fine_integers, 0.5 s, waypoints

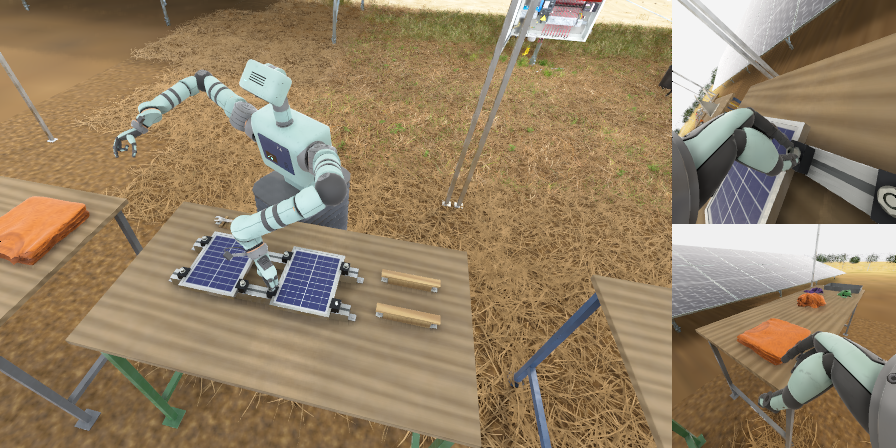R 517 -472 191, 49 50 -71, 71 -70 -1, 35, tips 13 7 105, 13 71 105, 5 36 62. L 485 388 79, -1 5 -100, -3 -100 -5, 2, tips 12 -28 104, 15 -49 105, 5 -37 53. Base. Camera 821 941 966, -54 -47 -70, -67 74 3
51660,-47165,19065,-24536,-10284,-10003,3458,1306,660,10464,1320,7118,10549,538,3637,6194,48484,38779,7873,-30898,502,109,191,1188,-2846,10387,1463,-4855,10530,549,-3739,5306,0,0,0

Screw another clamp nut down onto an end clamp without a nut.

51764,-47179,19009,-24605,-10288,-9971,3482,1303,660,10464,1324,7160,10548,538,3671,6196,48572,38895,7805,-27364,14386,-308,0,1620,-4297,9912,1518,-3544,10022,546,-3716,5317,59,-68,-7
